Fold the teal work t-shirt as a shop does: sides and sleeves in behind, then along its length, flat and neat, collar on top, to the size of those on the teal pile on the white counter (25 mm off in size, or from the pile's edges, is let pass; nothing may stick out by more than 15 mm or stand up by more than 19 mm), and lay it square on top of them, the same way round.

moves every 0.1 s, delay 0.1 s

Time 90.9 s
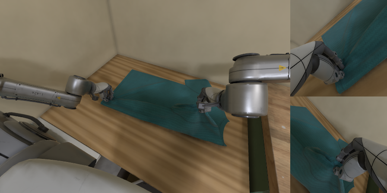C549 R558609325501600505514495599004t518543632i524563635m506564635r489560631e628519275 L445647373502600503449503414004t517459634i525439635m507439635r489443632e367550311 E526549

R490505473501504499500t500508497
R490511474502504499500t500508497
R491515475502504499500t500508497
R492518476501504499500t500508497
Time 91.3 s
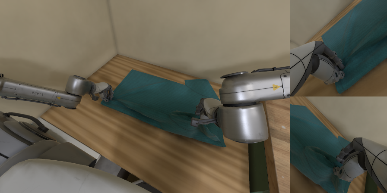C549 R554613315503600508520492598004t518543632i524563635m506564635r489560631e624523282 L445647373502600503449503414004t517459634i525439635m507439635r489443632e367550311 E526549

R492519477501504499500t500508497
R492518478502503499500t500508497
R492517479502503499500t500508497e482523521
R490516481502503500500t500508497e463500528
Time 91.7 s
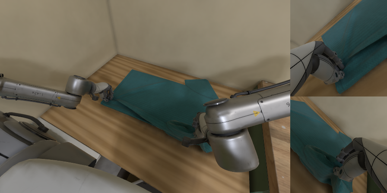C549 R551621306504599510524489596004t518543632i524563635m506564635r489560631e617533291 L445647373502600503449503414004t517459634i525439635m507439635r489443632e367550311 E526549

R490514483501504500500t500508497e424458538
R493512484501504499500t500508497e390438537
R496511486501504498500t500508497e394457525
R498511486501504498500t500508497e426488515
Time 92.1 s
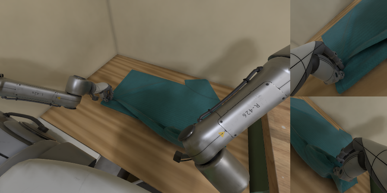C549 R548626300505599512529487595004t518543632i524563635m506564635r489560631e590520303 L445647373502600503449503414004t517459634i525439635m507439635r489443632e367550311 E526549

R498511487501504499500t500508497e460510511
R498510490501503500500t500508497
R499506494t500508497
R499502497500500499500t500508497
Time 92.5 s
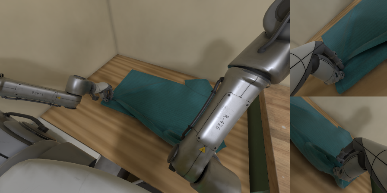C549 R547631296506599514533485593004t518543632i524563635m506564635r489560631e569521308 L445647373502600503449503414004t517459634i525439635m507439635r489443631e367550311 E526549

Rt500508497
Rt500508497
Rt500508497
R501499499t500508497
Rt500508497
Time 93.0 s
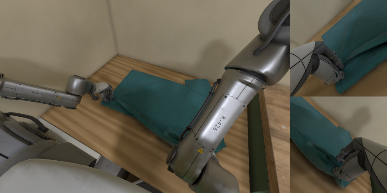C549 R547631296507599513533485593004t518543632i524563635m506564635r489560631e568522309 L445647373502600503449503414004t517459634i525439635m507439635r489443631e367550311 E526549

Rt500508497
Rt500508497
Rt500508497
Rt500508497
R502497502500499501500t500508497
R504494506499498501500t500508497
R506491509498497500500t500508497
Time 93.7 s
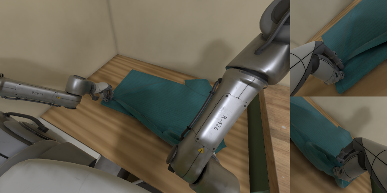C549 R547630296506599513532485593004t518543632i524563635m506564635r489560631e569521308 L445647373502600503449503414004t517459634i525439635m507439635r489443631e367550311 E526549

R506490511498496500500t500508497
R506490512498495501500t500508497e512473486
R507491514498495501500t500508497
R509492515498495500500t500508497
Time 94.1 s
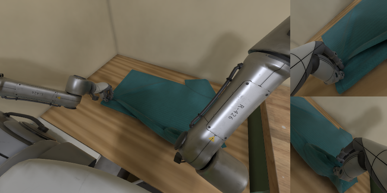C549 R549626302504599510526489596004t518543632i524563635m506564635r489560631e576507302 L445647373502600503449503414004t517459634i525439635m507439635r489443631e367550311 E526549

R509494516498494500500t500508497
R509497517497494501500t500508497
R510499519497494501500t500508497
R511502520497495501500t500508497
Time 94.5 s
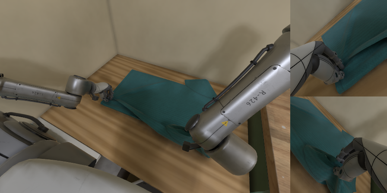C549 R553625309503600506518493598004t518543632i524563635m506564635r489560631e583499296 L445647373502600503449503414004t517459634i525439635m507439635r489443631e367550311 E526549

R511504521498495502500t500508497e526500490
R511505521498494502500t500508497e533507490
R512507520498494501500t500508497e532509492
R510508519498495501500t500508497e527511494
